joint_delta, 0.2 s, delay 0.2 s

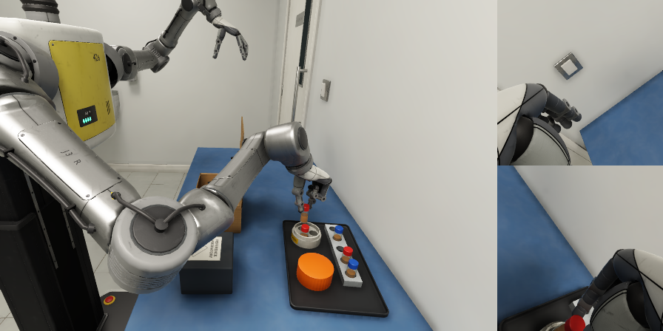R joints 48 34 -52 102 38 -70 37, 685 -66 102, 0 0 -100, 87 50 0, 8, tips 15 31 134, 17 63 135, 7 48 68, -11 46 60. L joints 2 89 42 124 92 -97 34, 448 505 463, 0 0 -100, -100 0 0, 104, tips 9 10 133, 25 -112 135, 6 -113 135, -11 -113 131. Torso joints 792. Base. Camera 492 -668 480, 4 92 -40, 100 -3 4

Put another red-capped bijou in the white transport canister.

R496496499480515509489492t501515496i502486495m500500500r500499500 B500500500
